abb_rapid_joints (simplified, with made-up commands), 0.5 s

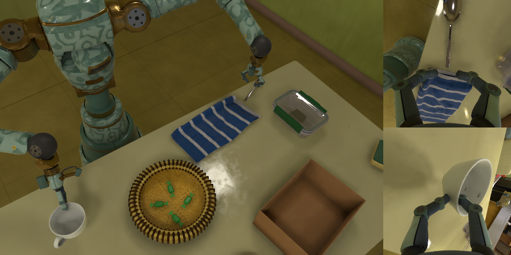R joints 66 56 -73 115 38 -71 65, 465 -186 95, 63 -3 -78, 77 -4 63, 0, tips 0 0 93, 0 7 96. L joints 21 102 -48 86 -74 61 16, 255 518 64, 0 0 -100, 86 51 0, 21, tips 0 16 85, 0 -16 85. Torso joints 400. Camera 889 -52 902, -52 28 -81, 43 90 4
T_ROB_R: MoveAbsJ [65.7,55.5,-73.2,114.5,38.1,-71.2,65.2], v10, fine, tool0;
T_ROB_R: g_MoveTo 0.0;
T_ROB_R: Set_thumb [0.0,0.0,93.1];
T_ROB_R: Set_index [0.0,7.1,95.8];
T_ROB_L: MoveAbsJ [20.7,102.0,-47.9,86.2,-74.4,60.8,16.0], v10, fine, tool0;
T_ROB_L: g_MoveTo 21.5;
T_ROB_L: Set_thumb [0.0,16.3,84.6];
T_ROB_L: Set_index [0.0,-16.0,85.0];
Set_torso [400.5];

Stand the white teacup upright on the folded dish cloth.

T_ROB_R: MoveAbsJ [69.2,56.2,-70.6,116.5,42.8,-75.3,63.3], v80, fine, tool0;
T_ROB_R: g_MoveTo 0.3;
T_ROB_R: Set_thumb [0.0,27.0,66.1];
T_ROB_R: Set_index [0.0,-28.9,38.0];
T_ROB_L: g_MoveTo 21.6;
T_ROB_L: Set_thumb [0.0,17.1,84.4];
T_ROB_L: Set_index [0.0,-16.2,85.1];
